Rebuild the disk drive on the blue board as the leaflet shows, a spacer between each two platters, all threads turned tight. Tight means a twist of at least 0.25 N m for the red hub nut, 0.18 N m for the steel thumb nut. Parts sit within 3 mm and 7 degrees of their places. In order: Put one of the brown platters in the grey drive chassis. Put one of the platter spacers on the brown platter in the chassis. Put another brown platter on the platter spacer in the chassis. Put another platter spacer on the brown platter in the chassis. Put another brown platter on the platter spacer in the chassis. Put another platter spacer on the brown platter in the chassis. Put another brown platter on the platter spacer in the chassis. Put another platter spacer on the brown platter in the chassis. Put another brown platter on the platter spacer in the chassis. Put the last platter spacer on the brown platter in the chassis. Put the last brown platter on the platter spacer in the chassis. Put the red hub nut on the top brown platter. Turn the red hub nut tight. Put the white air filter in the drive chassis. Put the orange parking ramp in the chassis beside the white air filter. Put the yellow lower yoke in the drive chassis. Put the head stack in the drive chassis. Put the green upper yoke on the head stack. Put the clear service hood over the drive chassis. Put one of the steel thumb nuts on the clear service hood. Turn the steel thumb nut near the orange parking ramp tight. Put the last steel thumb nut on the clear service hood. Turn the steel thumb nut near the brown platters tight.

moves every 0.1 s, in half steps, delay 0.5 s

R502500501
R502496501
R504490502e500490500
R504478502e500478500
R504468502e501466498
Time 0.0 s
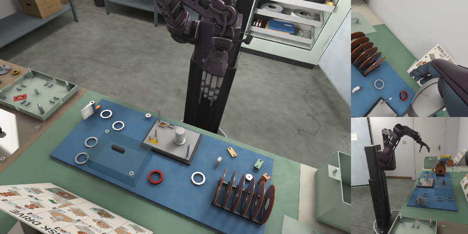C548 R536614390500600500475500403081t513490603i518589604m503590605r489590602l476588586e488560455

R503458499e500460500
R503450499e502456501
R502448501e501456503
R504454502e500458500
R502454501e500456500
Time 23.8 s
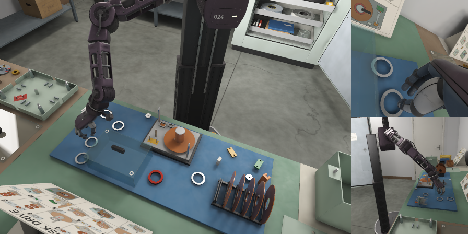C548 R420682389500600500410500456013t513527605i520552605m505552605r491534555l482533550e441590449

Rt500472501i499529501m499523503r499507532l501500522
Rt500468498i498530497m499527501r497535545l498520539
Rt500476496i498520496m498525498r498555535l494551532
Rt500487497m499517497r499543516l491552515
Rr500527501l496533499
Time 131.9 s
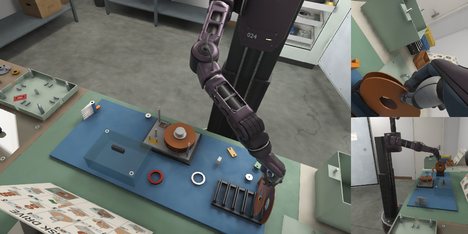C548 R576655331493593463594493466000t513536605i519545605m507545606r492533550l482533545e526600409

R435504580474460545500
R436504578473460547500
R434506579473460547500t502524488i498487494r499501499
R432504578475460548500
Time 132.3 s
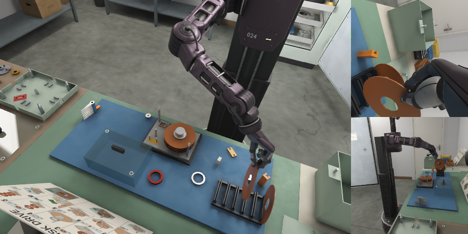C548 R565647343484581444598509485000t513536605i519546605m503544605r492534548l482534544e509588414

R431504580475462548500
R432504578475460548500
R431506576475460548500
R431506576472460549500t501524488r500501500
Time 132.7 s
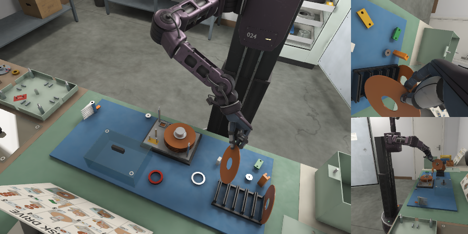C548 R551647359480562424592539508000t513536605i519546605m501543605r492535547l482535543e494585426

R431504576473462547500
R431504576475462548500e468500613
R431504576479462550500e476508624
R434510573484464548500t500524488e485508624
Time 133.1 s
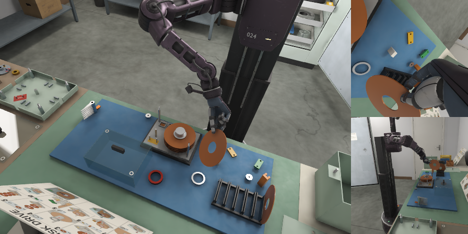C548 R539648372485543411574565519000t513536605i518546605m501543605r491536547l482535543e483582442

R434516568487466547500e497508614
R447532556487470540500e504516588
R461554541490478531500e507528550
R477568525495486520500e506534516
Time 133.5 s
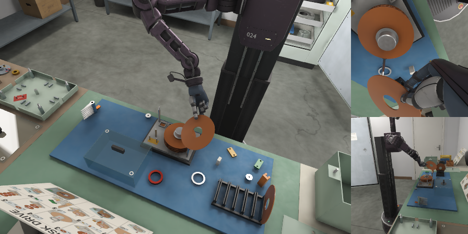C548 R523648390503521402537591521000t512536605i518546605m501543605r491536547l482535543e475582463

R491568509t499524488m503488493e503534493
R499550502
R503524499
Rm501489494
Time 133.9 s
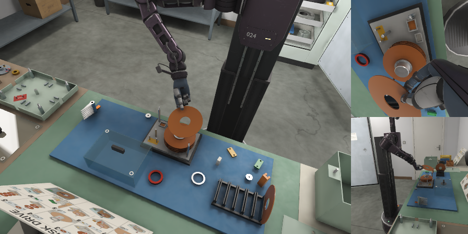C548 R511653403520515403503599516000t512536605i518546605m501543605r491536547l482535543e474584485

hold
hold
Rt498524488m499490494
hold
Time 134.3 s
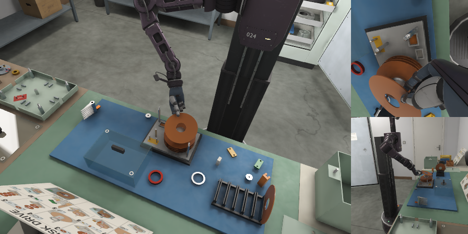C548 R508665405524515404497599514000t512536605i518546605m503544605r491536547l482535543e475591485

R501500498
hold
R501498498
hold
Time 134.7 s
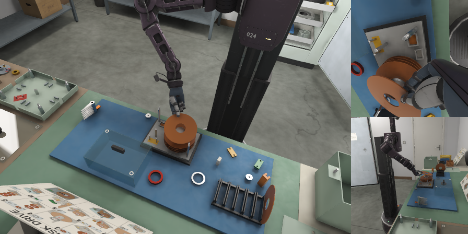C548 R508665405523515404497599514000t512536605i518545605m506544605r491536547l482535543e475591485

hold
R503508499494500499500
R503518499492500498500
R504522502494500499500
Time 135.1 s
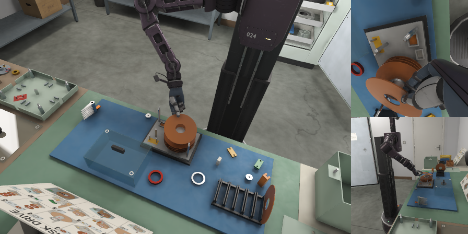C548 R508665405523515404497599514000t511536604i518545605m506545605r491536547l482535543e475591485

R502518501
Rt501524488i499489495m498488494
R502502501
R503500504
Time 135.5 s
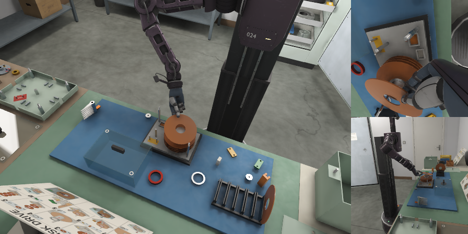C548 R508666405523512404497599512000t511536604i518545605m506545605r491536547l482535543e475592485

R502500505
R500502504496500498500i497490496m501487494
R500506504490500498500
R501514503480500495500
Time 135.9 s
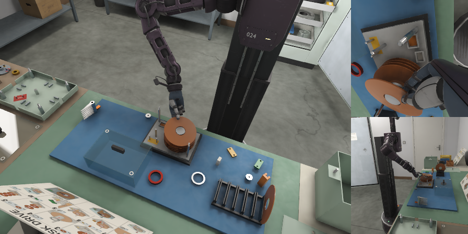C548 R508669405524511403497599510000t511536604i519544605m504545605r491536547l482535543e476595485

R503522504472500493500
R502520505478500496500t503524489
hold
Rt505524489m496485492
